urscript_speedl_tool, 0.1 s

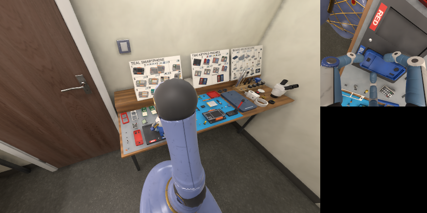R 20 623 410, 2 100 -5, -33 5 94, 51, tips 0 -33 137, 30 16 138, -30 16 138. Base. Camera 647, 0 69 72, 100 0 0

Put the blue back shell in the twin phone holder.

speedl(in_tool([0.006, -0.004, 0.005, 0.00, 0.00, 0.00]), a=5)
rq_move(190)
set_thumb([0.000, 0.000, 0.000])
set_index([0.000, 0.000, 0.000])
set_middle([0.000, 0.000, 0.000])
set_base([0.000, 0.000, 0.00])
